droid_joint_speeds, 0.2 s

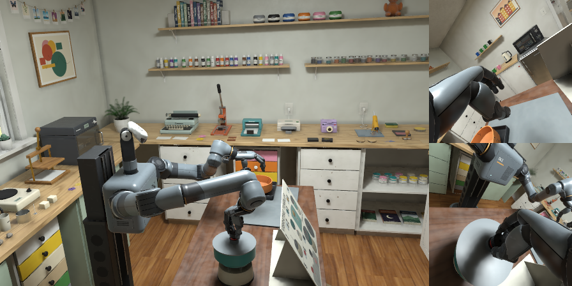R joints 106 70 -93 69 149 -107 -101, 550 -289 193, 0 1 -100, -62 78 1, 28, tips 17 23 124, 25 67 125, 6 68 125, -13 40 64. L joints 51 48 -28 122 19 -99 59, 618 184 244, 44 10 -89, -87 -20 -45, 44, tips 16 -17 123, 26 -77 125, 6 -77 125, -15 -77 121. Torso joints 543. Base. Camera 688 -1487 943, -15 94 -31, 99 15 -5

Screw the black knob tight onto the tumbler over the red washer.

[0.02, 0.22, -0.02, 0.21, 0.05, 0.32, 0.43, 0.86, 0.000, 0.000, 0.000, 0.000, 0.000, 0.000, 0.000, 0.000, 0.000, 0.000, 0.000, -0.013, 0.01, 0.00, 0.00, 0.00, 0.00, -0.01, 0.00, 0.54, 0.000, 0.000, 0.000, 0.000, 0.000, 0.000, 0.000, 0.000, 0.000, 0.000, 0.000, 0.000, 0.000, 0.000, 0.000, 0.00]
